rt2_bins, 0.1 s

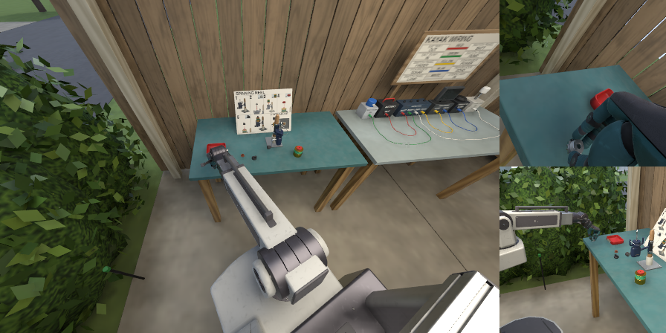R 702 12 47, 1 0 -100, 100 2 1, 12, tips 15 33 122, 23 61 123, 6 59 123, -8 30 75, -17 31 66. Base. Camera 21 134 826, 56 -31 -77, -48 -88 0

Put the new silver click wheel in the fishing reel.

0 128 127 131 128 128 128 228 128 128 128 128 128 128 128 128 128 128 128 128 128 128 128 128 128 128
